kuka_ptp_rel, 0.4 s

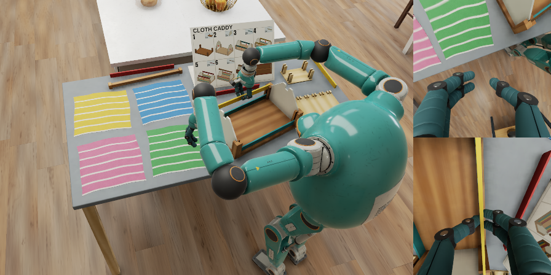R joints 95 23 -73 72 86 -90 72, 500 32 969, 7 -2 -100, 99 -7 7, 0, tips 0 -10 144, 12 7 146, -12 7 146. L joints 71 110 -50 118 113 -94 76, 314 417 1104, 1 0 -100, -70 -72 0, 26, tips 0 22 145, 12 -21 146, -12 -21 147. Torso joints 489. Base. Camera -293 929 2090, 48 -42 -77, -62 -79 5

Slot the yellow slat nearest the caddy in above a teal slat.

R: PTP_REL {A1 0.18, A2 -0.61, A3 -0.53, A4 -0.61, A5 -0.35, A6 -0.40, A7 0.09}
L: GRIP(26.0)
